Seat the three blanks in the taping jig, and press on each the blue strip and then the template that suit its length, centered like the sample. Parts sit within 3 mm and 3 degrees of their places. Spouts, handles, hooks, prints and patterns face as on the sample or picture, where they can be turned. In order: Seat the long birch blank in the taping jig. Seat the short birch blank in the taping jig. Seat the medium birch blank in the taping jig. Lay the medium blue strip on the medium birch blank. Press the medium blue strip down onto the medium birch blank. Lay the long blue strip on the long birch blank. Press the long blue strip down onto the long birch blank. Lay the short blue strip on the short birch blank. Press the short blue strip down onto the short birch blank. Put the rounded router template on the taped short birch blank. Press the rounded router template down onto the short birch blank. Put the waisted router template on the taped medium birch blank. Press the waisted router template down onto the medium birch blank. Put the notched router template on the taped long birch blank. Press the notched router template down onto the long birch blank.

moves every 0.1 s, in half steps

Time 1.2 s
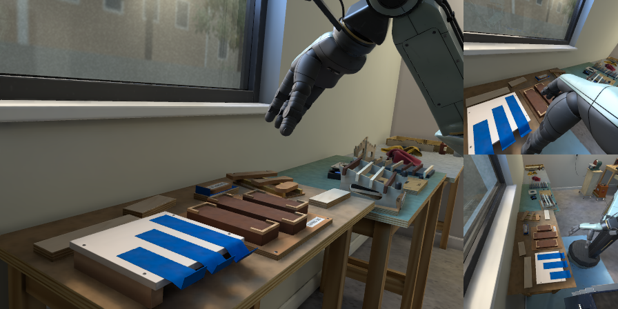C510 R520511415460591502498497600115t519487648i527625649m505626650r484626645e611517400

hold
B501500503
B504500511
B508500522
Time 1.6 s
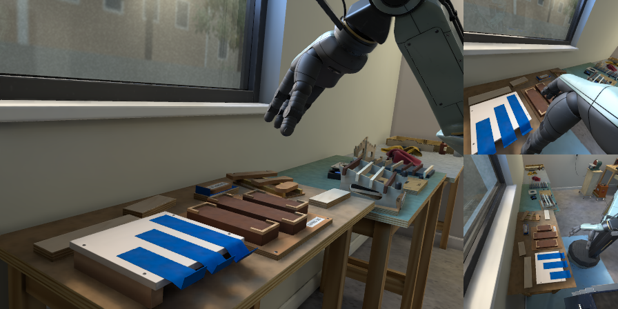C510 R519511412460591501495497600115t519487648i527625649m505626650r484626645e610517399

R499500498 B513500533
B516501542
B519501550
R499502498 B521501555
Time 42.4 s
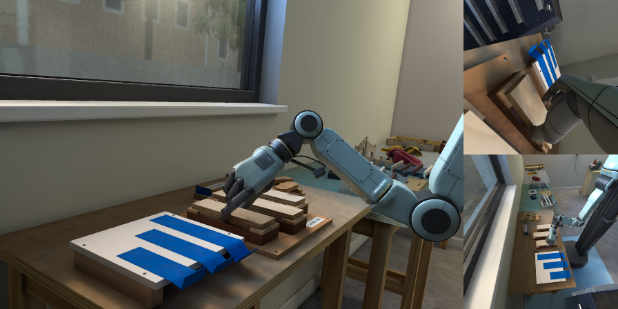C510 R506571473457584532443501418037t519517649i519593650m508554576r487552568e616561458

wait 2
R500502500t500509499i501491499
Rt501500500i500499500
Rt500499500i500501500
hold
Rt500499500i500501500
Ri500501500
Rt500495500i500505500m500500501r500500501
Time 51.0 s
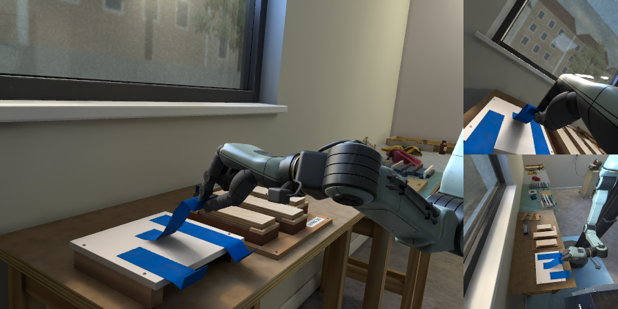C510 R491546415448576539450436558000t519548648i522563650m508554575r487551568e606554424

R463444526
R465456526502500504500
R474470520
R487484510
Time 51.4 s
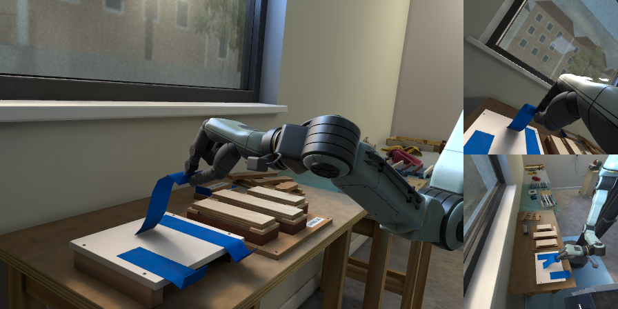C510 R484538420447575540451434557000t519548648i522563650m508554575r487551568e600552423

hold
Rt503511496r500501499
hold
R498500501
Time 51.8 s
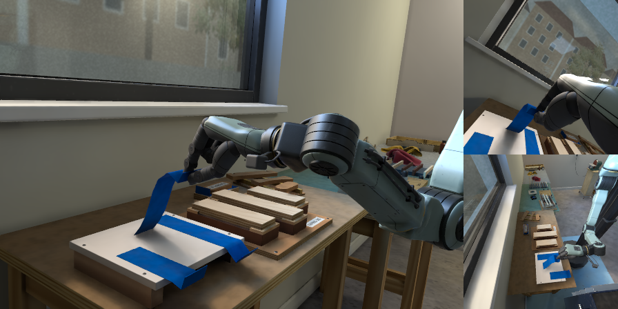C510 R484538420446574540451434557000t519548648i522563650m508554575r487552567e599551423

R487494510
R476486519
R470484522
R473482523
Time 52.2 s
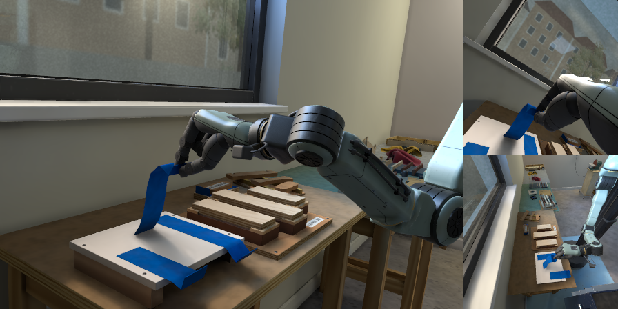C510 R478535424447575540451434557000t519548648i522563650m508554575r487552567e596550424

R481474521
R489468526
R502468536
R512470549
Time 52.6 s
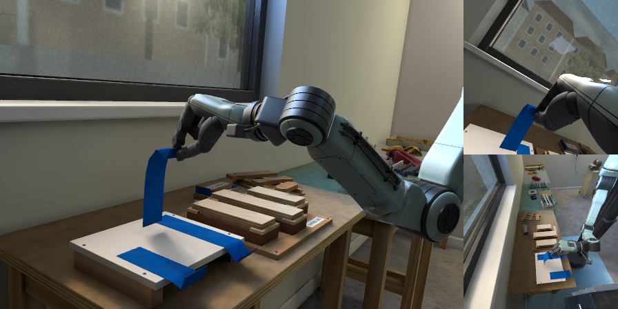C510 R477528430446575540451434557000t519548648i522563650m508554575r487552567e593549425

R517482571
R523494590
R526500602
R528502606
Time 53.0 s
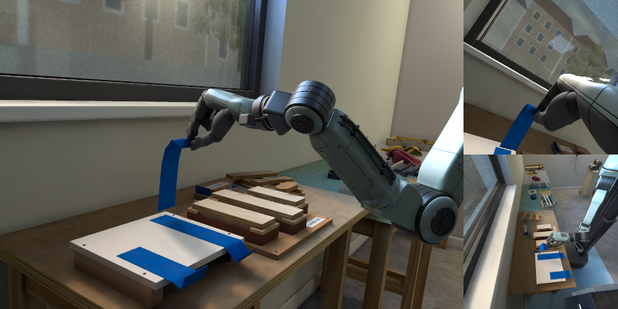C510 R482527450446575539451434557000t519548648i522563650m508554575r487552567e597553434

R528502606
R529502603
R526508596
R523514579
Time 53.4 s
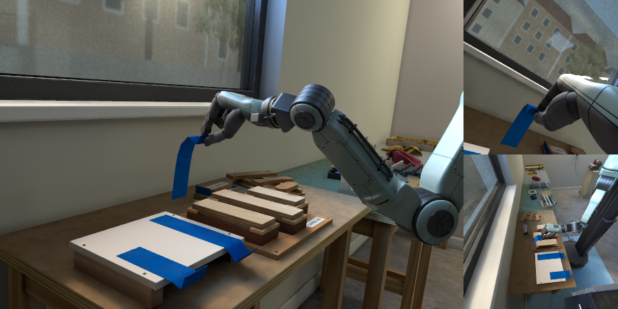C510 R488528472446575539451434557000t519548648i522563650m508554575r487552567e604557444

R525522548
R530528515
R536522487
R542512471
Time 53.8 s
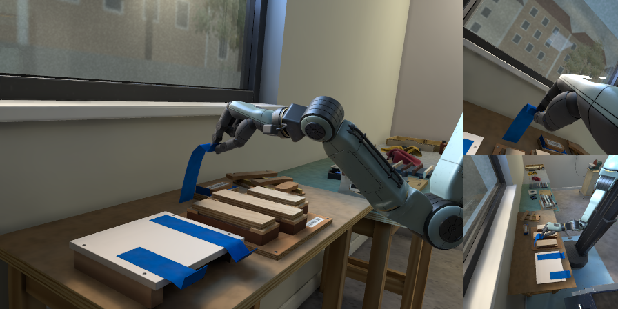C510 R495533474446574539451434557000t519548648i522563650m508554575r487552567e613560446

R546508465
R545508468498500496500
R540504472493500488500
R535502476487500480500
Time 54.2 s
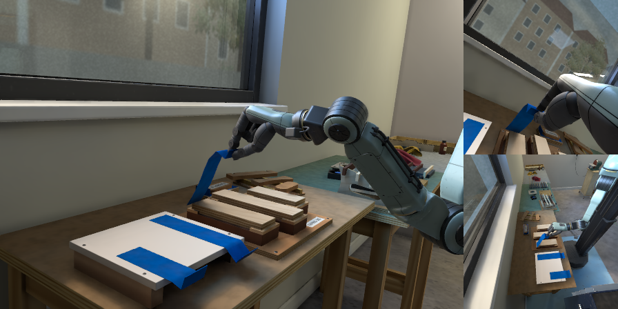C510 R505534467450578537448439559000t519548648i522563650m508554575r487552567e619562445

R526500480482500473500
R522500484478500470500
R518502490479500472500
R514504496483500477500
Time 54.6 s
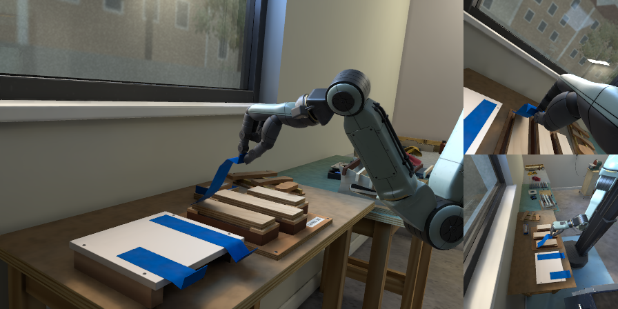C510 R510536464467591525437459567000t519548648i522563650m508554575r487552567e610559443

R508502508488500483500
R502502514493500490500
R500502511
R500500504
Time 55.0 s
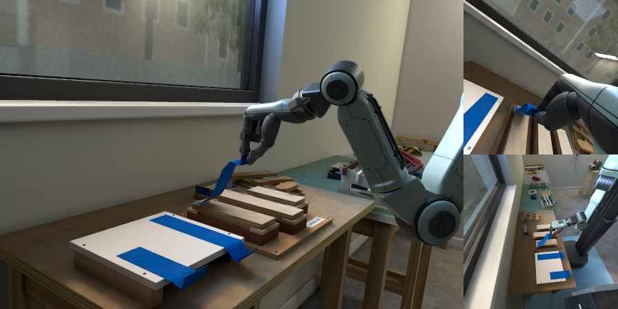C510 R511536466473594521435466568000t519548648i522563650m508554575r487552567e605558444

hold
hold
hold
R503502503500502500500
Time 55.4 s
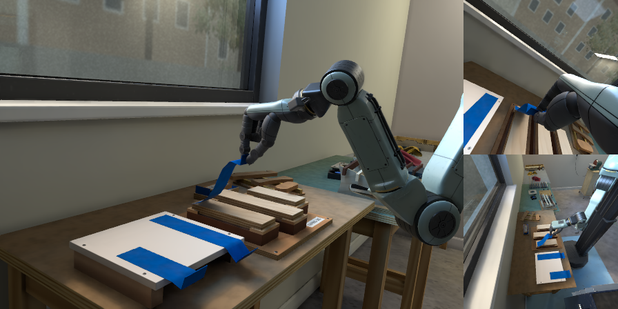C510 R511536466473594521435466568000t519548648i522563650m508554575r487552567e605558444

R508504508500504500500t504511497
R511504511500504500500
R511502511
R508500508
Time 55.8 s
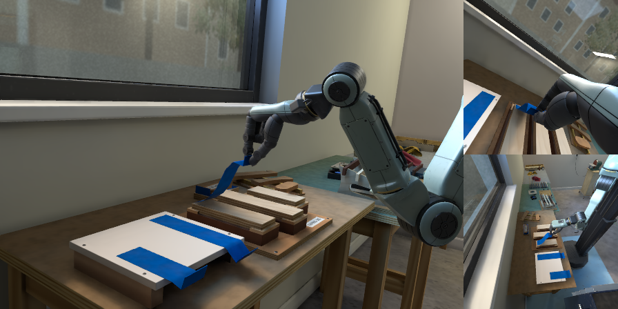C510 R513537468473594521437466570000t520548648i522563650m508554575r487552567e607558445

R502500504
hold
hold
hold
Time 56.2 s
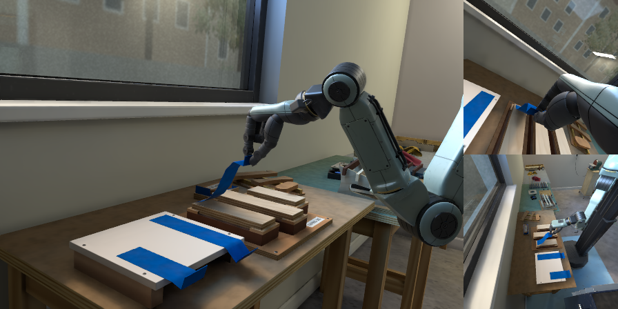C510 R513537468474594521436466570000t520548648i522563650m508554575r487552567e607558445

R505508496500498500500
R508516494500496500500
R510518493
R510518493499500498500
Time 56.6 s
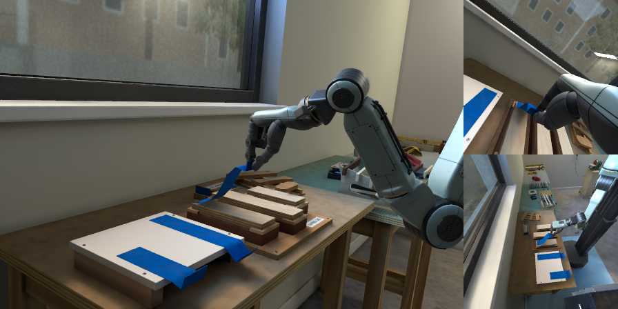C510 R515540467473594521435466569000t520548648i522563650m508554575r487552567e611559445

R510518493
R511522491498500496500
R516530487494500492500
R523540483491500489500
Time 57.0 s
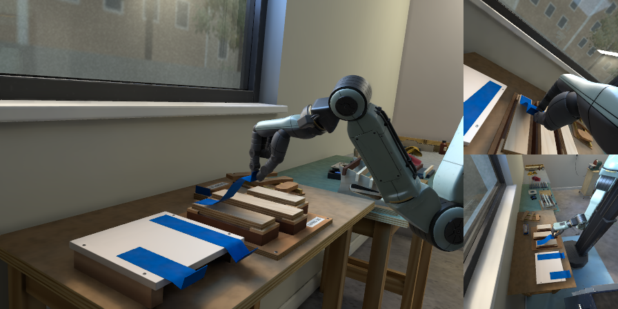C510 R518546464478596518434471570000t520548648i522563650m508554575r487552567e614560445

R527550482491500489500
R525554483492500486500
R522558484489500485500
R517558488489500485500
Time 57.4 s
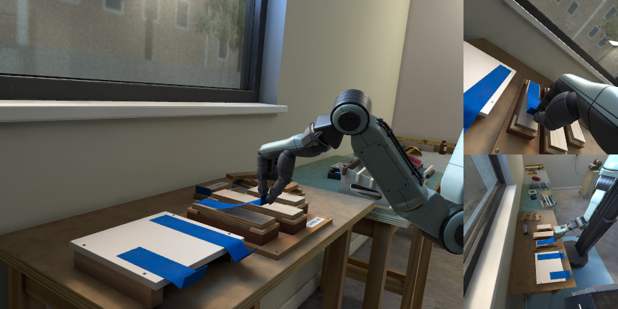C510 R524558460487599511432483571000t520548648i522563650m508554575r487552567e620562446

R510552493490500487500
R506542498493500488500
R502522499495500493500
hold
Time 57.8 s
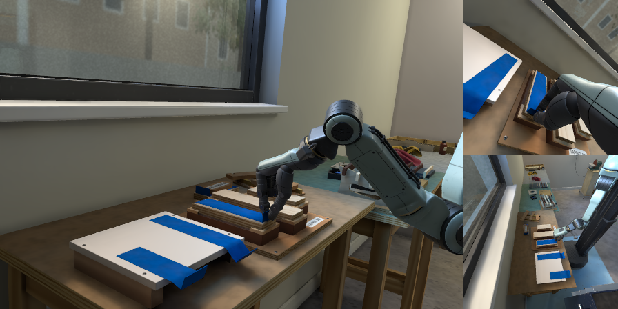C510 R525566459494600506431491572000t520548648i522563650m508554575r487552567e621562446

hold
R502498499
Rt502508498i501491497
Rt501503499i501497499
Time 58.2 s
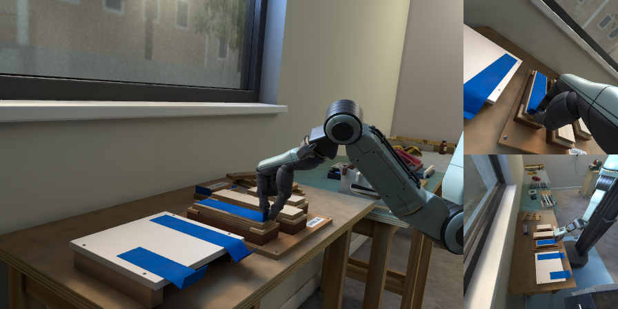C510 R525566459494600506431491572000t520548648i522563650m508554575r487552567e621562446

Rt500499500i500501500
hold
Rt500499500
Ri500501500
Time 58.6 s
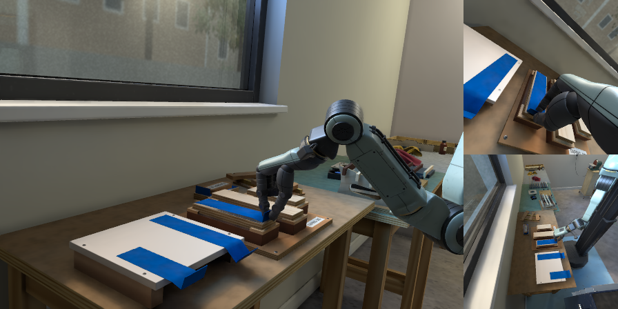C510 R525566459494600506431491572000t520546649i522565650m508554575r487552567e621562446

Rt500497500i499503500
Rt500494500i499508499m500498503r500498504
Rt500494500i499508499m500499505r500497507
Rt500497500i499506500m500499510r500497509
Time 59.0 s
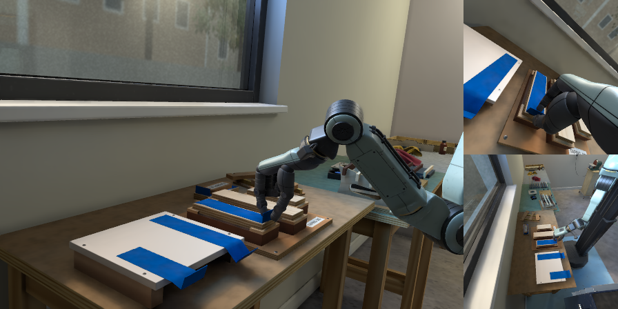C510 R525566459494600506431491572002t520541649i521571649m508553579r487549572e621562446

R500500500499498498500i500502501r500498507
R500502500493492494500m500500504r500500506
R500504500490488491500i500499500m500500503
R499510503493492494500m500500503r500500502
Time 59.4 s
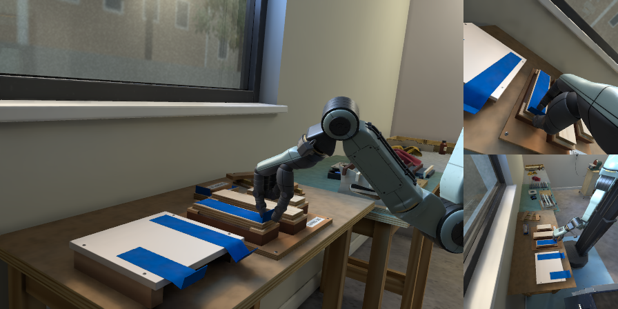C510 R526566459498600502427498568002t520541649i521572650m508552586r487549579e620562447

R498514501
R502510499m500500503
R502504499499498498500
R502488499502486499500
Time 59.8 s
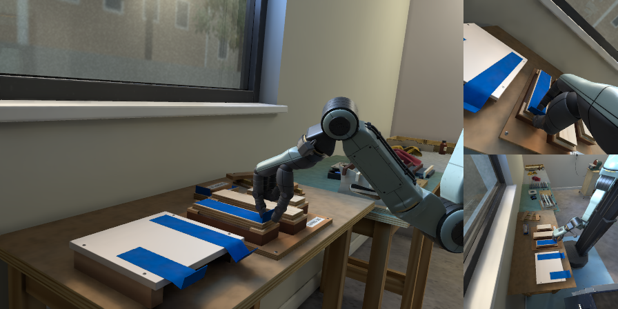C510 R525566459498600501425498566002t520541649i521572650m508552590r487548579e620562447

R500468500503476503500
R495460504503482503500
R487468510
R468484522
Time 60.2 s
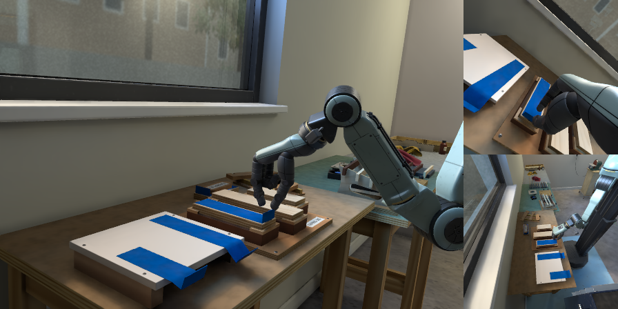C510 R523559461496600503418495558002t520541649i521572650m508552590r487548579e617561448

R451502534
R458526529
R476542519
R491538508
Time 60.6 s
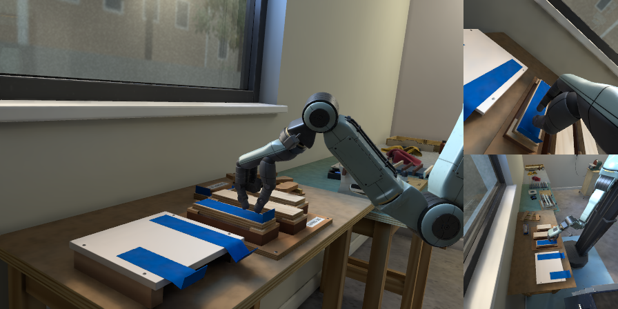C510 R516565466497600503418496558002t520541649i521572650m508552590r487548579e613560450

R497526503
R490514507
R477510517
R462510527
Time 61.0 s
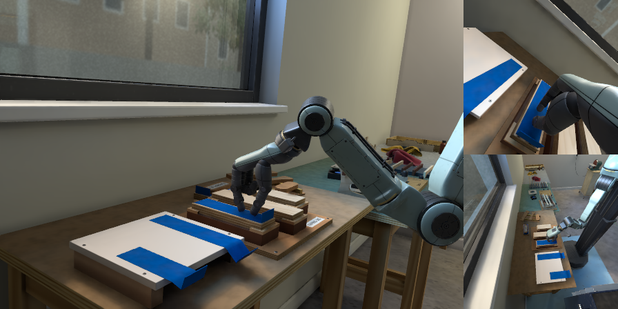C510 R512566468496600503418496558004t519538649i521572650m508552590r487548579e612560450

R450512536
R447512538
R447512538
R444514541t501514498
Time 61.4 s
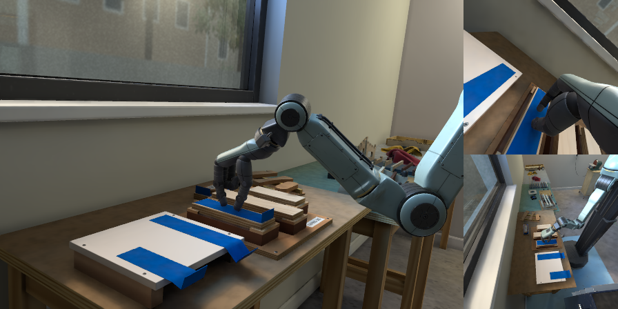C510 R502566476497600502418497558010t519533650i521572650m508552590r487548579e603557453

R444512541t501510498
R444514541t502518497
R446512541t501512497
R447510538
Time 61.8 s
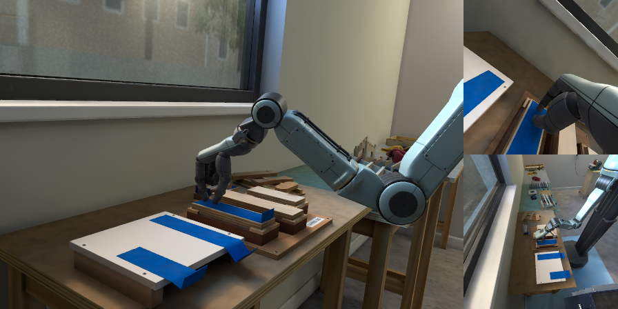C510 R490566484497600502418497558000t520544648i521572650m508552590r487548579e594552457

R451510534
R470508522t501502499
Rt501500500
R499506503t500498501
